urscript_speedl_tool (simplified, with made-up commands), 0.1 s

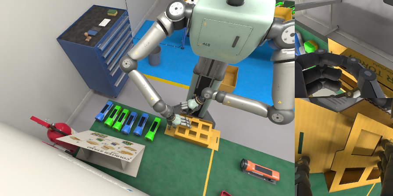R 139 1022 412, 40 92 -5, 92 -40 5, 126, tips 0 -75 145, 23 74 147, 0 74 147, -23 74 147. L 182 1008 503, -56 81 -16, 82 52 -25, 0, tips 0 -2 144, 23 -11 109, 0 -11 108, -23 -10 108. Base. Camera 1872, -7 84 54, 100 8 0

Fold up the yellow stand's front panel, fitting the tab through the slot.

right: speedl(in_tool([0.000, 0.000, 0.000, 0.00, 0.00, 0.00]), a=5)
right: rq_move(20)
right: set_thumb([0.000, 0.000, 0.000])
right: set_index([0.000, 0.000, 0.000])
right: set_middle([0.000, 0.000, 0.000])
right: set_ring([0.000, 0.000, 0.000])
left: speedl(in_tool([-0.023, 0.008, 0.006, 0.00, 0.00, 0.00]), a=5)
left: rq_move(255)
left: set_thumb([0.000, 0.000, 0.000])
left: set_index([0.000, 0.000, 0.000])
left: set_middle([0.000, 0.000, 0.000])
left: set_ring([0.000, 0.000, 0.000])
set_base([0.000, 0.000, 0.00])
